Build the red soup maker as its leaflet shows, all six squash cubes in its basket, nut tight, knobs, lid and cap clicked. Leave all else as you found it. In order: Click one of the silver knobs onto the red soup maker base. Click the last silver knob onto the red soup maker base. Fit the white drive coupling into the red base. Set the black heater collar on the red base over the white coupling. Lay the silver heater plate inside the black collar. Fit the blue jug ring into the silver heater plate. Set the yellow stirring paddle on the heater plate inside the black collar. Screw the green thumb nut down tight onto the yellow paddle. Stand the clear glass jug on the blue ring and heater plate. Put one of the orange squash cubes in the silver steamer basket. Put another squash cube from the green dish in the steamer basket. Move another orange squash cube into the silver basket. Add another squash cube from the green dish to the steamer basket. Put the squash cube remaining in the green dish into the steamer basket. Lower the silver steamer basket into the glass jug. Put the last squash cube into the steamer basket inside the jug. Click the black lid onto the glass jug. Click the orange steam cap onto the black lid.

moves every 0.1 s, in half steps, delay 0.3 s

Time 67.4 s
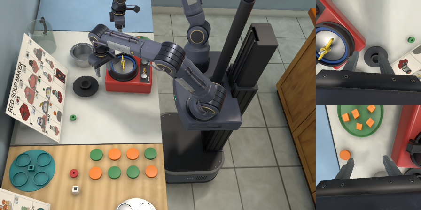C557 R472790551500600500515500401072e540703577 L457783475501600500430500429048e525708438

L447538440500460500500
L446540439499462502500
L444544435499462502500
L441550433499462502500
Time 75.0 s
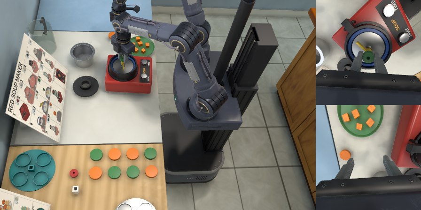C557 R472790551500600500515500401072e540703577 L480785500500600500569500427027e539700455

L504502498500610500500
L504502498500610500500
L504502498500608500500
L504502498500610500500
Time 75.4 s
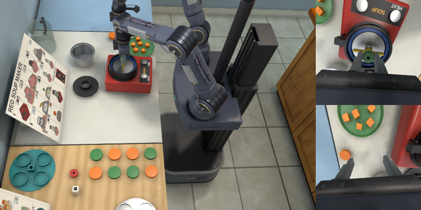C557 R472790551500600500515500401072e540703577 L480785500500600500507500400027e536701451

L504502498500610500500
L504502498498610499500
L504502498498610499500
L502502497500610500500
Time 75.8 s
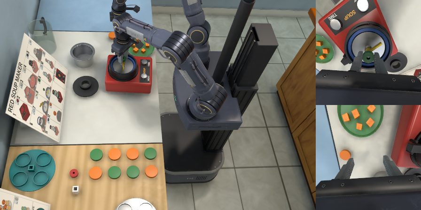C557 R472790551500600500515500401072e540703577 L480785500499600500433500425027e532703446

L502502497500610500500
L502502497500610500500
L502502497500612500500
L502502497500610500500
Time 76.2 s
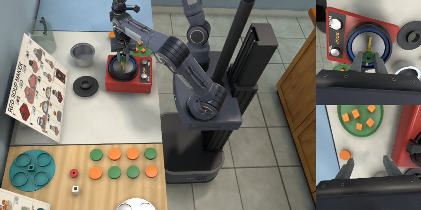C557 R472790551500600500515500401072e540703577 L480785500500600500400500496027e528705442

L502502497500608500500
L502502497500612500500
L502502497500610500500
L502502497500610500500
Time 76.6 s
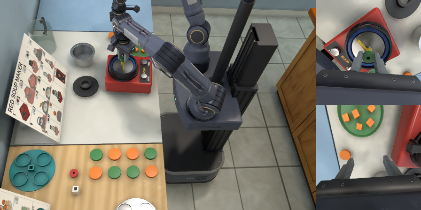C557 R472790551500600500515500401072e540703577 L480785500500600500428500569027e524708438

L502502497500606500500
L502502497500588500500
L502502497500564500500
L502502497500536500500
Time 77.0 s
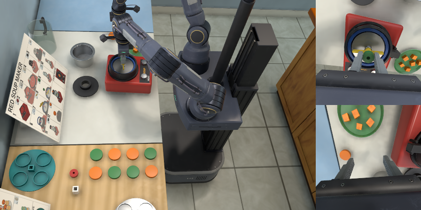C557 R472790551500600500515500401072e540703577 L480785500500600500500500600027e520712434

hold
hold
L501502498500500500514
hold
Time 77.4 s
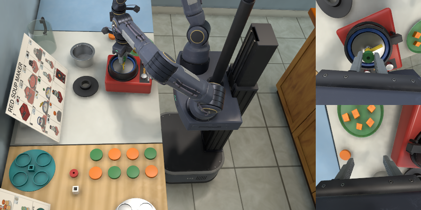C557 R472790551500600500515500401072e540703577 L480785500500600500547500588027e518715432

hold
hold
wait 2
L504500498500496500500
L504498498500472500500e500500500
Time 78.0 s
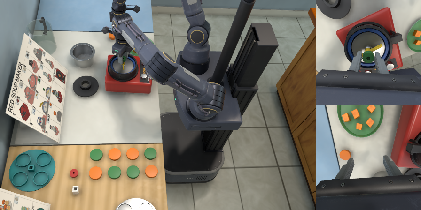C557 R472790551500600500515500401072e540703577 L480786500500600500548500588041e518715432

L502498497500444500500
L501498498500416500500
L503498500500398500500
L503498500499394502500
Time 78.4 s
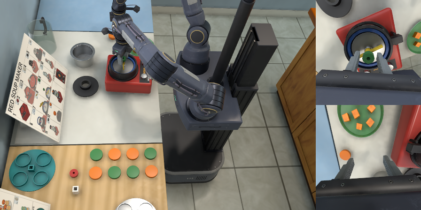C557 R472790551500600500515500401072e540703577 L480786500500600500535500594041e518714433

L501498498499390502500
L501498498500392500500
L501498498500390500500
L504498498500390500500
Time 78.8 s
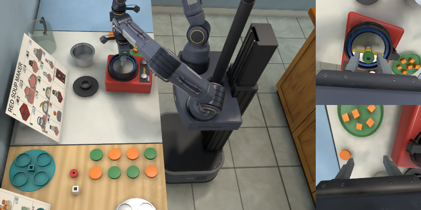C557 R472790551500600500515500401072e540703577 L480786500500600500472500596041e521711435

L503498500500392500500
L501498498500392500500
L501498498500390500500
L504498498500392500500
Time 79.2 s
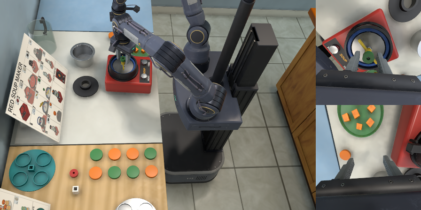C557 R472790551500600500515500401072e540703577 L480786500500600500407500537041e526706440

L504498498500390500500
L501498498500388500500
L501498498499390502500
L501498498499392502500
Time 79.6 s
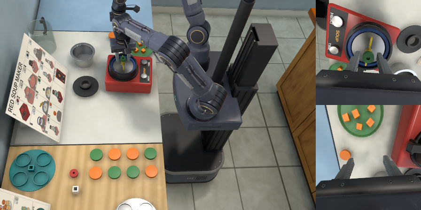C557 R472790551500600500515500401072e540703577 L480786500500600500405500468041e529704443

L504498498500392500500
L503498500502392501500
L501498498500390500500
L501498498500390500500
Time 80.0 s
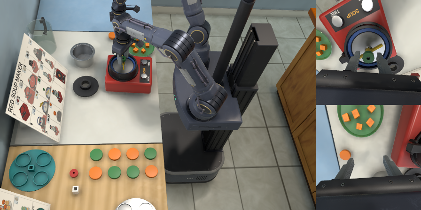C557 R472790551500600500515500401072e540703577 L480786500500600500467500406041e534701449

L503500500500390500500
L504498498500390500500
L502498497500392500500
L501498498502392501500
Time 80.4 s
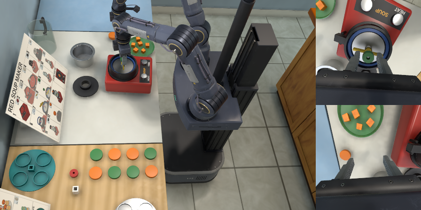C557 R472790551500600500515500401072e540703577 L480785500500600500537500407041e537700453

L503498500500392500500
L504498498500394500500e513500522
L501500498499396502500
L502500497499412502500
